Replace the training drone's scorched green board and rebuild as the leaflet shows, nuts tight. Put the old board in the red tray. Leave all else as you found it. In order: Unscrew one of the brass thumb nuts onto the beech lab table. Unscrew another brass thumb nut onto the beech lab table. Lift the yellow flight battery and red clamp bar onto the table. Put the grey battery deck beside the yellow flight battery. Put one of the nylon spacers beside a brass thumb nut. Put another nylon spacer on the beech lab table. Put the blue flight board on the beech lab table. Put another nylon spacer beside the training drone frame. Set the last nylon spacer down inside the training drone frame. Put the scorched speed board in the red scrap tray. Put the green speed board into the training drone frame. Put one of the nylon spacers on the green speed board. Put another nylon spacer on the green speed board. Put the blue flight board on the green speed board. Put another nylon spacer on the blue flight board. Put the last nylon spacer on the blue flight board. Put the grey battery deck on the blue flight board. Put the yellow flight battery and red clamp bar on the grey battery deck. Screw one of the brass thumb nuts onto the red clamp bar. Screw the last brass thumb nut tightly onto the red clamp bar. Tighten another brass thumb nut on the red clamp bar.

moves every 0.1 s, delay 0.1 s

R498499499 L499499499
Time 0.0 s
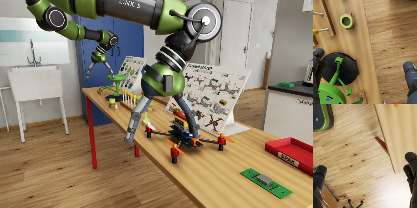C516 R503549358500600500598500520126t500425646i512574647m488574647e439463356 L417549569500600500402500480126t500575645i512426647m488426647e382474506

R498496499e503494500 L499496499
R498491499e503489500 L499491499e502491501
R499486499e503483500 L499486499e502485501
R498485499e503482500 L499485499e502484501
R498489499e504485500
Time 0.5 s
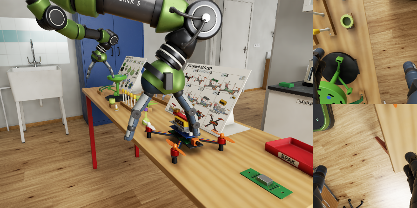C516 R503547358500600500598500520126t500425646i512574647m488574647e439462356 L417548569500600500402500480126t500575645i512426647m488426647e382473506

hold
hold
L499498499
hold
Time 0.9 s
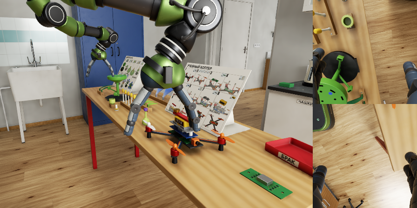C516 R503545358500600500598500520126t500425646i512574647m488574647e439459356 L417545569500600500402500480126t500575645i512426647m488426647e382470506

hold
hold
R497499500500506500500t500506500i500494500m500494500 L501499498502499498500
R497500502500514501500t500512500i500488500m500488500 L504500497504497496500
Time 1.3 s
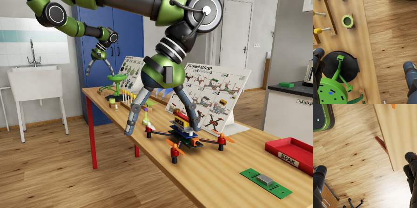C516 R503545358500600500598500520126t500425646i512573647m488573647e439459356 L417545569500600500402500480126t500575645i512426647m488426647e382470506

R495500504500526502500t500511500i500489500m500489500 L509501495507495493500
R493501507500537502500t500511499i500490499m500490499 L513500493510493490500
R491501509501550503500t500511499i500489499m500489499 L516499490512491487500
R488502511501560502500t500511500i500489500m500489500 L518496487514489484500
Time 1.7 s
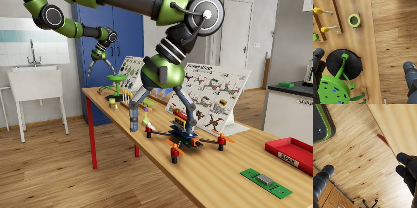C516 R502545360498600500600502494101t500440646i512559647m488559647e440458355 L420546569507600507404508475126t500575645i512426647m488426647e380473503

R487501512501567501500t500512500i500488500m500488500 L519492484514487482500
R485502514500571499500t500513500i500487500m500487500 L518489483514486481500
R484502515499573498500t500512500i500488500m500488500 L516484481513486480500
R484502516499574498500t500512500i500488500m500488500 L514481479512485480500
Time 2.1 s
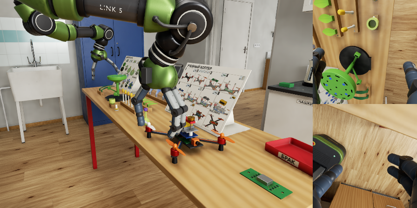C516 R499546364499600500574501432071t500455645i512544646m488544646e431467352 L426544565522595523411529465126t500575645i512426647m488426647e374480493

R485502516499575498500t500512500i500488500m500488500 L512477477511485479500
R485502516499575499500t500512500i500488500m500488500 L510474474509485479500
R486502516499575499500t500504499i500497499m500497499 L507470472508485479500
R486502516500574499500t500516495i500488497m500488497 L505467471507486479500
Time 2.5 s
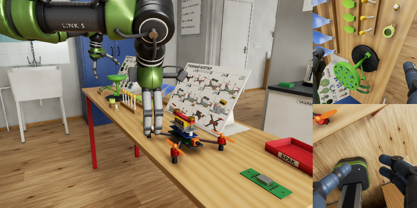C516 R495547369499600498505498400043t500469646i512530647m488530647e412480352 L430537558536585538426551457126t500575645i512426647m488426647e366485482

R487502516500573499500t500503500i500498500m500498500 L503466471506487480500
R488502516500571499500t500514496i500489498m500489498 L501468474504489482500
R489502514500564498500t500496502i500501501m500501501 L499473478503491485500
R491501513500555498500t500495502i500502501m500502501 L499480484502493489500
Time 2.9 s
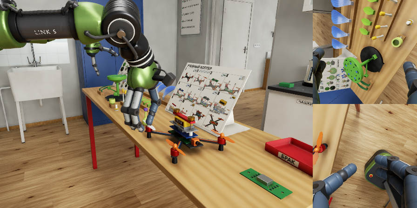C516 R491548373497600497435496424025t500480643i512522645m488522645e397486354 L432527550546574549444567452126t500575645i512426647m488426647e357489471

R493501510501542498500 L499487490
R496500507501530498500
R497500504500518499500
R498500502
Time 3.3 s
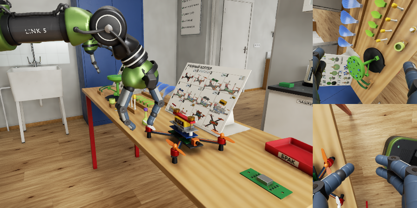C516 R489549376498600499409498459035t500473645i512526646m488526646e390488355 L432523547549570552451572450126t500575645i512426647m488426647e354490467

hold
hold
hold
hold
hold
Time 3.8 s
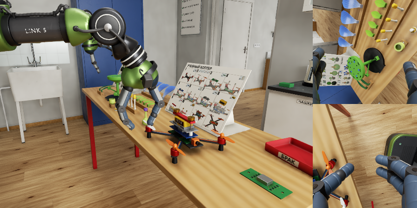C516 R489549377498600499407497464036t500473645i512526646m488526646e389488355 L432523547549570552451572450126t500575645i512426647m488426647e353490466

hold
R499499499 L499499499
R498499499
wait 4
B502498504
L499499499 B507492514
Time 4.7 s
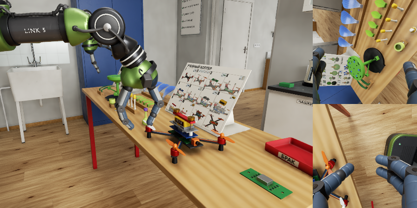C516 R489549377498600499407497464036t500473645i512526646m488526646e389488355 L431523547549570552451572450126t500575645i512426647m488426647e353490466

B516482530
B525473546
B532466559
B537462568
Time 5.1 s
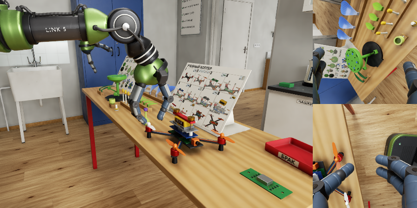C516 R498548386498600498411498455036t500473645i512526646m488526646e399488354 L425523550544570556457572445126t500575645i512426647m488426647e355490463

L502500499500500500500 B540459574
B541459575
B539461572
L497500501 B535465565
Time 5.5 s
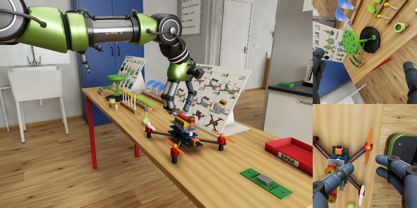C516 R520549406498600498422497438036t500473645i512526646m488526646e426488355 L414523551532570564468572438126t500575645i512426647m488426647e362490453

B529470554
B521477540
R497498499 B513486525
hold
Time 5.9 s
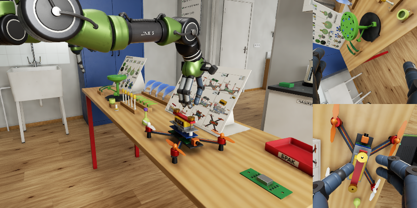C516 R530549423498600498431497427036t500473645i512526646m488526646e447488360 L405523552522570568478572434126t500575645i512426647m488426647e368490446

hold
hold
hold
hold
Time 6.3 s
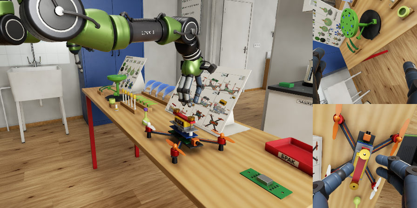C516 R529548424499600498432498427036t500473645i512526646m488526646e449488361 L403523552522570568479572434126t500575645i512426647m488426647e369490445

hold
hold
hold
hold
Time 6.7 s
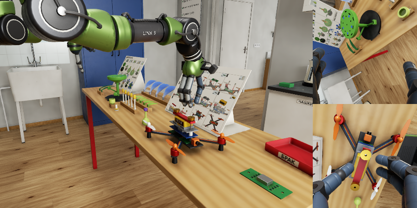C516 R530549425498600498432497427036t500473645i512526646m488526646e450488361 L404523552522570568478572434126t500575645i512426647m488426647e369490446

hold
hold
hold
hold
